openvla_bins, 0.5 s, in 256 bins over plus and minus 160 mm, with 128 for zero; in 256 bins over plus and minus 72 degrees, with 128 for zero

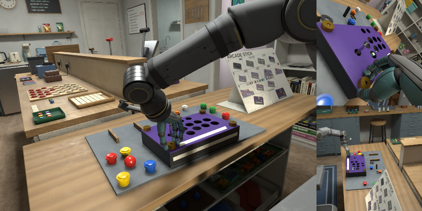R 35 104 561, 6 95 31, 69 -27 67, 29, tips 12 18 104, 20 60 105, 5 60 105. Base. Camera 358, -6 -95 -31

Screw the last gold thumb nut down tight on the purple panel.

128 127 128 123 51 102 93 128 128 128 128 128 128 128 128 128 128 128 128
